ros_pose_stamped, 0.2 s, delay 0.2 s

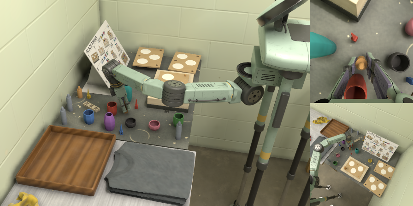R 809 -36 44, -22 -13 -97, -50 87 0, 26. Base. Camera 427 1415 1158, 13 -80 -59, -98 -18 3
pose: {position: {x: 0.8094, y: -0.0363, z: 0.0437}, orientation: {x: 0.256, y: -0.958, z: 0.033, w: 0.126}}
gripper: {position: 0.0257}
base: {forward: 0.0000, left: 0.0000, turn_left: 0.000}

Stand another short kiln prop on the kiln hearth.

pose: {position: {x: 0.7870, y: -0.0615, z: 0.1034}, orientation: {x: 0.256, y: -0.958, z: 0.033, w: 0.126}}
gripper: {position: 0.0181}
base: {forward: -0.0001, left: 0.0000, turn_left: 0.000}
